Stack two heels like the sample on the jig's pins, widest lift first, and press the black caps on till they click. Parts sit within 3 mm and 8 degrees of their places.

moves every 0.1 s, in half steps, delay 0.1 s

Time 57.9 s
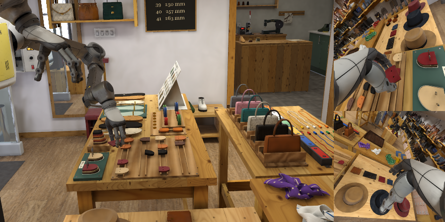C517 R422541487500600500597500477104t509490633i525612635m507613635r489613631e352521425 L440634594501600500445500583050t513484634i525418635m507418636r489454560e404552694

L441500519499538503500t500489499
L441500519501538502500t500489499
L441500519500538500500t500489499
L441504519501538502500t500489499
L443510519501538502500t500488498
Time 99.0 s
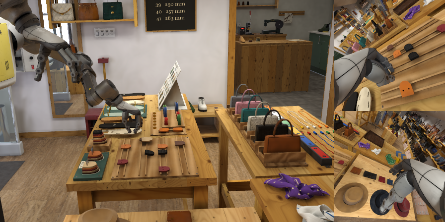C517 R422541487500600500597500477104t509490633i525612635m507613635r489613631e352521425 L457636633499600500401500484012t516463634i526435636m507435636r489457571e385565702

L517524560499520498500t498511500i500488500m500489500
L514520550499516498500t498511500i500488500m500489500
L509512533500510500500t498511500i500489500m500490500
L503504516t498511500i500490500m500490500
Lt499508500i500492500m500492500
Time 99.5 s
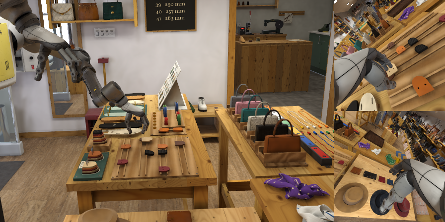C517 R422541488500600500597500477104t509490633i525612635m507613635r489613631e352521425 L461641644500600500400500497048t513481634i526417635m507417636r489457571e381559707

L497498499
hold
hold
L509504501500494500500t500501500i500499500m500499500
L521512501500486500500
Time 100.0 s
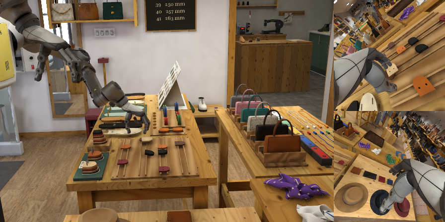C517 R422541487500600500597500477104t509490633i525612635m507613635r489613631e352521425 L461641645500600500400500496060t512487634i526411635m507411636r489457571e381559707

L539520504500478500500e525530468
L549526503500472500500e531536460
L547524503499474498500e529536459
L532518502501480497500
L515506501
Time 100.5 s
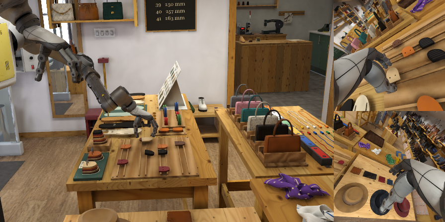C517 R422541487500600500597500477104t509490633i525612635m507613635r489613631e352521425 L472647646500600499403500477062t512488634i526410635m507410635r489457571e386566700

L503500501
hold
L498498501500498500500
hold
L497498499500500500500
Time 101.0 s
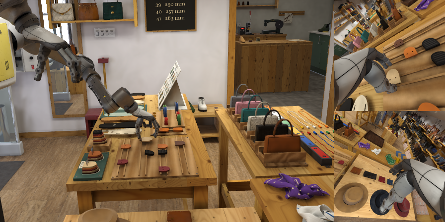C517 R422541487500600500597500477104t509490633i525612635m507613635r489613631e352521425 L473648646500600500404500473062t512488634i526410635m507410635r489457571e387568698

L497502499t500499500i500502500m500502500
L498514501t501495500i500505500m500505500
L498526501500498500500i500505500m500505500
L496520499i500505500m500505500
Lt501496500i500505500m500505500
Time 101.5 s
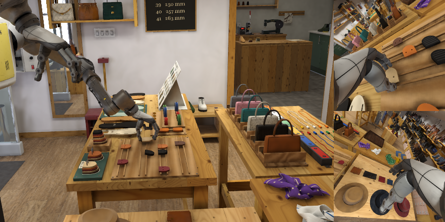C517 R422541487500600500597500477104t509490633i525612635m507613635r489613631e352521425 L473651646500600500404500473053t513484634i526415635m507415636r489457571e387570697

L497500499t501496500i500505500m500501500
Lt500501500i500505500
Lt500498499i500501500m500502499
Lt501493499i499502500m500505499r500500499
Lt501487498i499503499m500506498r500500497
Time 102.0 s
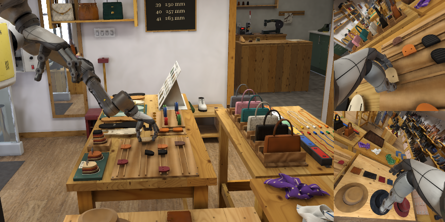C517 R422541487500600500597500477104t509490633i525612635m507613635r489613631e352521425 L473652646500600500404500473050t513484634i526419636m507417635r489457571e387570696

Lt501489499i499504499m500505499
Lt501489499i500505499m500506499r500500497
Lt501489499r500500497
Lt500489499r500500497
Lt500489499r500499497
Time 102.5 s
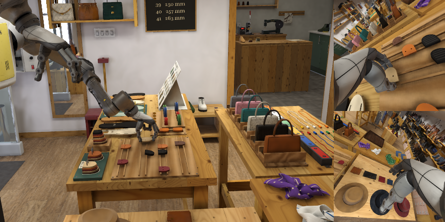C517 R422541487500600500597500477104t509490633i525612635m507613635r489613631e352521425 L473652646500600500404500473048t513482634i526419635m507417635r489456566e387570696

L498498501t500489499r500499497
L499496503t500489499r500499497
Lt500489499r500499497
L498498501t500489499
Lt500489499r500499499
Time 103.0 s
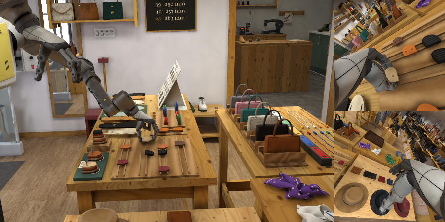C517 R422541487500600500597500477104t509490633i525612635m507613635r489613631e352521425 L473652646500600500404500473048t513482634i526419635m507417635r489455561e387570697

Lt500489499r500499499
L498490501t500489499
L497474499t500489499
L496448499t500489498
L493420498500502500500t500489498e512454523
L478418484500504500500t500489498e508454525
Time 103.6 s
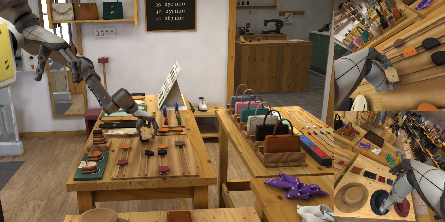C517 R422541487500600500597500477104t509490633i525612635m507613635r489613631e352521425 L473647646500600500404500473048t513482634i526419635m507417635r489454560e387568698

L450442462500504500500t500490499e500478513
L427472444500504500500t500490499e492506501
L416490437t500490499
L414498436501504502500t500489499
L415500433t500489499
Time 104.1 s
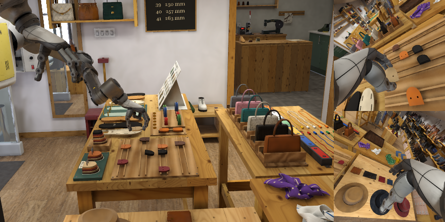C517 R422541487500600500597500477104t509490633i525612635m507613635r489613631e352521425 L460634636501600500403501476048t513483634i526420635m507417635r489454560e385564702

L415500435501504502500t500489499
L414500436t500489499e494542475
L414500436500504500500t500489499e495542472
L414500436t500489499
L416502435501504502500t500489499
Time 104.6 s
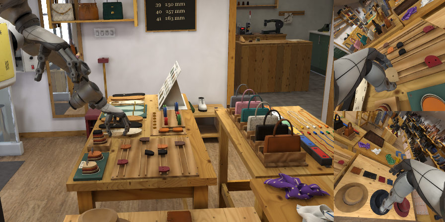C517 R422541487500600500597500477104t509490633i525612635m507613635r489613631e352521425 L439634619501600500402501479048t513482634i526420635m507417635r489454560e382575697

L416504437t500489498
L422508443499504503500t500489498e488548456
L436516454t500489498e488540462
L456520468t500489499e491528472
L478520484500500500500t500489499
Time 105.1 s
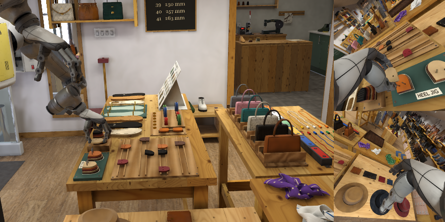C517 R422541487500600500597500477104t509490633i525612635m507613635r489613631e352521425 L419636603500600500402500481048t513482634i526420635m507417635r489454560e378588686

L492512496t500489499
Lt500489499
Lt500489499
L498500501t500489499
Lt500489499
L498502501500502500500t500489499
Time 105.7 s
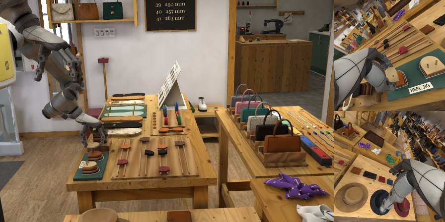C517 R422541487500600500597500477104t509490633i525612635m507613635r489613631e352521425 L416639601500600500402500481048t513482634i526420635m507417635r489454560e377590684

L499506503500504500500t500489498
L499510503500504500500t500489498
L498514501t500489498
L498524501t500489499
L498538501t500489499
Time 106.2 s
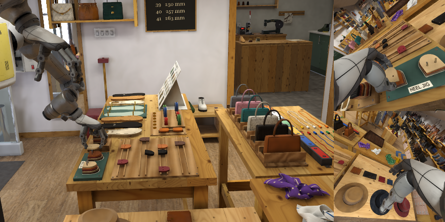C517 R422541487500600500597500477104t509490633i525612635m507613635r489613631e352521425 L416641601500600500401500483048t513482634i526420635m507417635r489454560e376590684

L498536501t500489499
Lt500489499
Lt500489498
Lt500489498
Lt500489498
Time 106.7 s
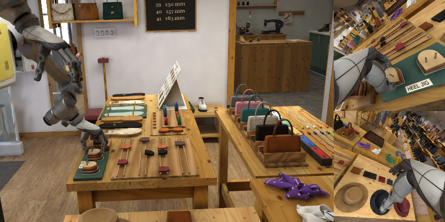C517 R422541487500600500597500477104t509490633i525612635m507613635r489613631e352521425 L416647601500600500401500484048t513483634i526420635m507418635r489454560e374591684

Lt500489499
Lt500489499
Lt500489499
Lt500488499
Lt500488499
Lt500489499
Lt500489499
Lt500489499
Lt500488499
Lt500488498m500505500
